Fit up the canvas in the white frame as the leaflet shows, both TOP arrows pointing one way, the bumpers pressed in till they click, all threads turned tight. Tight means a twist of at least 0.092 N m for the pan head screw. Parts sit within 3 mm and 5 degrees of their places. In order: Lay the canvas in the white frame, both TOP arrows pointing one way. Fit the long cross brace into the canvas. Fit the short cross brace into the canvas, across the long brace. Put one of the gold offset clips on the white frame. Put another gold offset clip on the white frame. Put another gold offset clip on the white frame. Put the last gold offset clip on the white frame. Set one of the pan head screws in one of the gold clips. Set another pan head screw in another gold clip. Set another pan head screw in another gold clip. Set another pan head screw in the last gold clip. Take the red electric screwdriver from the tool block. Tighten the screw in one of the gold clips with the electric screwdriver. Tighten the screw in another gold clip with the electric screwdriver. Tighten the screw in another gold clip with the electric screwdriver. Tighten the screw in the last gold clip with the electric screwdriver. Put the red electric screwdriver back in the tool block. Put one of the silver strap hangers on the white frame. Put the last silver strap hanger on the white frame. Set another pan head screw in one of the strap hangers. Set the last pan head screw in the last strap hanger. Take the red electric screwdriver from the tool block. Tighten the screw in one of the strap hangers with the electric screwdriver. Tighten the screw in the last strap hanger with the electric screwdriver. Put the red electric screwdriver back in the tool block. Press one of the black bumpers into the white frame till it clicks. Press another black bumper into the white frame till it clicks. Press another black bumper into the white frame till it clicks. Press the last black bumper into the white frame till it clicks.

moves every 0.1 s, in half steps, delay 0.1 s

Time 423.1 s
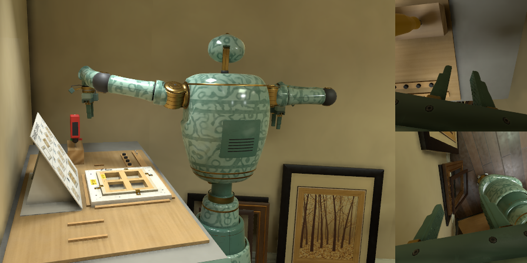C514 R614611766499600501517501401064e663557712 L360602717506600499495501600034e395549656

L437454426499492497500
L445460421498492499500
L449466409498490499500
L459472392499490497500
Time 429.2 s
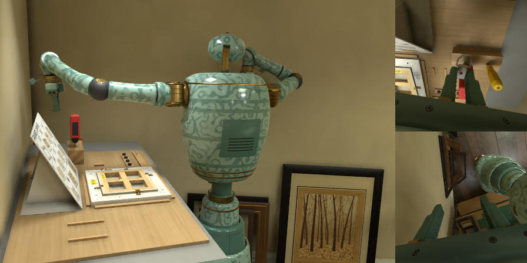C514 R563564762499600500517501402064e626538761 L345584663512599501484501599015e399552629

R425430493 L593482587500534500500e511466481
R439442494 L600494594503534499500e502490497
R453456498e454456499 L603498593503532499500e494510510
R472476500e475470495 L585500576503526499500
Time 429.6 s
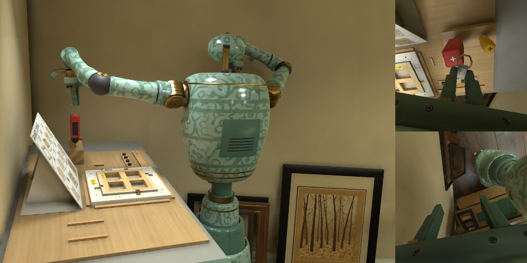C514 R550552761499600500518500402064e614528763 L361580678510599497506502600015e400548627

R489490498 L555500549501516498500
L530498527503510499500
L524500521502508501500
L524498521500508500500
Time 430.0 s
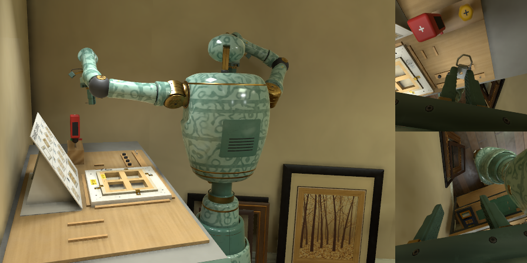C514 R546548761498600500518500402064e611524763 L374580690510599497519501598015e398551631

L524500521500508500500
L525502524500508500500
L525500524500508500500
L542502539500514500500
